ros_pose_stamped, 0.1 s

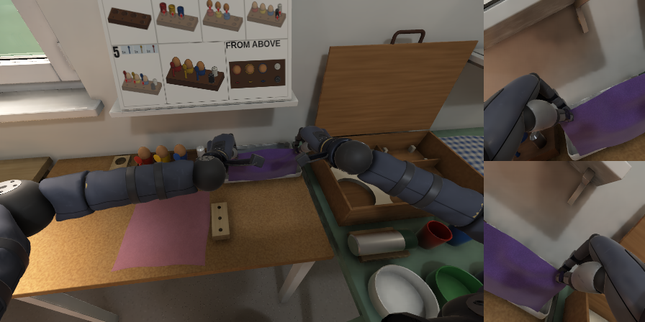R 569 -287 163, 42 7 -91, 91 0 42, 0, tips 15 46 125, 16 58 127, 7 45 63, -10 43 56, -22 42 51. L 587 -92 161, 37 -31 -87, -90 9 -42, 0, tips 16 -46 125, 16 -58 126, 6 -45 63, -10 -43 56, -22 -42 51. Base. Head -12 46. Camera 129 -17 616, 68 -14 -72, -21 -98 0
right_pose: {position: {x: 0.5693, y: -0.2872, z: 0.1632}, orientation: {x: 0.687, y: 0.694, z: 0.174, w: 0.128}}
right_gripper: {position: 0.0000}
right_thumb: {thumb_x: 0.0149, thumb_y: 0.0456, thumb_z: 0.1248}
right_index: {index_x: 0.0155, index_y: 0.0584, index_z: 0.1267}
right_middle: {middle_x: 0.0065, middle_y: 0.0454, middle_z: 0.0629}
right_ring: {ring_x: -0.0101, ring_y: 0.0429, ring_z: 0.0560}
right_little: {little_x: -0.0217, little_y: 0.0420, little_z: 0.0511}
left_pose: {position: {x: 0.5868, y: -0.0923, z: 0.1607}, orientation: {x: -0.629, y: 0.736, z: -0.248, w: 0.042}}
left_gripper: {position: 0.0000}
left_thumb: {thumb_x: 0.0165, thumb_y: -0.0457, thumb_z: 0.1250}
left_index: {index_x: 0.0156, index_y: -0.0581, index_z: 0.1263}
left_middle: {middle_x: 0.0063, middle_y: -0.0451, middle_z: 0.0631}
left_ring: {ring_x: -0.0100, ring_y: -0.0432, ring_z: 0.0559}
left_little: {little_x: -0.0218, little_y: -0.0421, little_z: 0.0510}
base: {forward: 0.0000, left: 0.0000, turn_left: 0.000}
head: {pan: -0.208, tilt: 0.802}

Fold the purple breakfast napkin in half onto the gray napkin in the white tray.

right_pose: {position: {x: 0.5885, y: -0.2887, z: 0.1634}, orientation: {x: 0.679, y: 0.696, z: 0.188, w: 0.140}}
right_thumb: {thumb_x: 0.0180, thumb_y: 0.0697, thumb_z: 0.1144}
right_index: {index_x: 0.0207, index_y: 0.0327, index_z: 0.1155}
right_middle: {middle_x: 0.0065, middle_y: 0.0452, middle_z: 0.0627}
right_ring: {ring_x: -0.0102, ring_y: 0.0432, ring_z: 0.0559}
right_little: {little_x: -0.0214, little_y: 0.0420, little_z: 0.0510}
left_pose: {position: {x: 0.6055, y: -0.0939, z: 0.1604}, orientation: {x: -0.623, y: 0.733, z: -0.267, w: 0.054}}
left_thumb: {thumb_x: 0.0175, thumb_y: -0.0699, thumb_z: 0.1151}
left_index: {index_x: 0.0205, index_y: -0.0333, index_z: 0.1156}
left_middle: {middle_x: 0.0062, middle_y: -0.0448, middle_z: 0.0625}
left_ring: {ring_x: -0.0101, ring_y: -0.0435, ring_z: 0.0558}
left_little: {little_x: -0.0214, little_y: -0.0419, little_z: 0.0513}
